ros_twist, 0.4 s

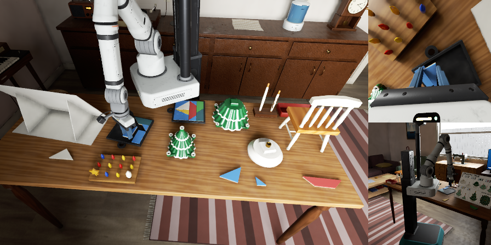R 308 305 62, -1 2 -100, 41 -91 -2, 33. Base. Camera 324 980 774, -29 -64 -71, -92 39 2

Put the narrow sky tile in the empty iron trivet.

twist: {linear: {x: -0.007, y: -0.008, z: -0.037}, angular: {x: 0.00, y: 0.01, z: 0.06}}
gripper: {position: 0.024}
cmd_vel: {linear: {x: 0.000, y: 0.000}, angular: {z: 0.000}}
